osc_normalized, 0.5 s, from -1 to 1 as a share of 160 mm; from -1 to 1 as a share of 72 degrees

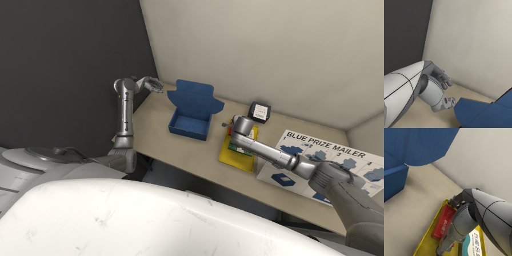R 628 -102 811, 4 0 -100, 100 -4 4, 104, tips 9 -11 133, 25 113 135, 6 113 135, -11 115 131. L 669 379 982, 32 -75 -58, -92 -39 0, 30, tips 15 -28 134, 25 -74 135, 6 -74 135, -11 -74 131. Base. Head 16 57. Camera 123 21 1498, 53 16 -84, 28 -96 0

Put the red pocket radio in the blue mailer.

[0.000, -0.001, -0.020, 0.000, 0.000, 0.000, -0.99, 0.008, 0.023, 0.006, 0.000, -0.022, 0.010, 0.000, -0.019, 0.007, 0.001, -0.034, 0.002, 0.000, 0.000, 0.000, 0.000, 0.000, 0.000, 0.42, 0.000, 0.000, 0.000, 0.000, 0.000, 0.000, 0.000, 0.000, 0.000, 0.000, 0.000, 0.000, 0.000, 0.000, 0.000, 0.000, 0.000]
